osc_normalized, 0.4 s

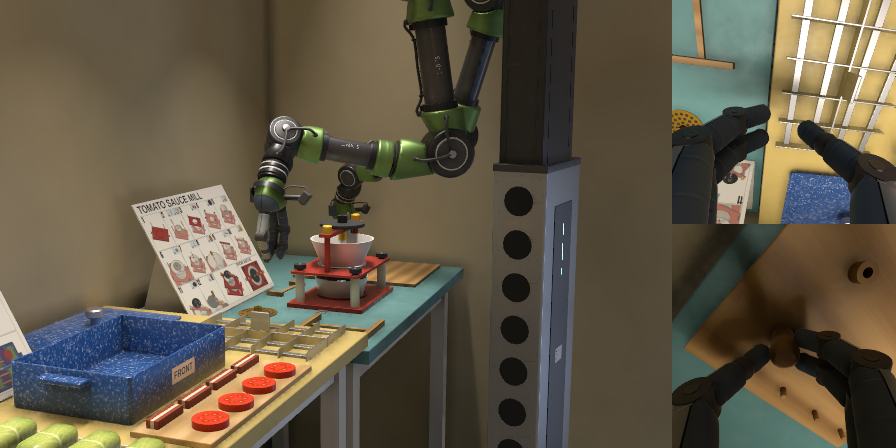R 554 -308 48, -6 4 -100, -87 49 7, 19, tips 0 -20 146, 12 17 147, -12 16 147. L 282 454 192, 0 0 -100, -21 98 0, 23, tips 0 20 145, 12 -20 146, -12 -20 146. Base. Camera -736 1902 536, 51 -85 -16, -86 -51 0

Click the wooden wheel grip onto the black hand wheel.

[0.000, 0.000, 0.000, 0.000, 0.000, 0.000, 0.98, 0.000, 0.043, -0.016, 0.000, -0.031, -0.013, 0.000, -0.038, -0.013, 0.000, 0.000, 0.000, 0.000, 0.000, 0.000, 0.64, 0.000, 0.000, 0.000, 0.000, 0.000, 0.000, 0.000, 0.000, 0.000, 0.000, 0.000, 0.000]
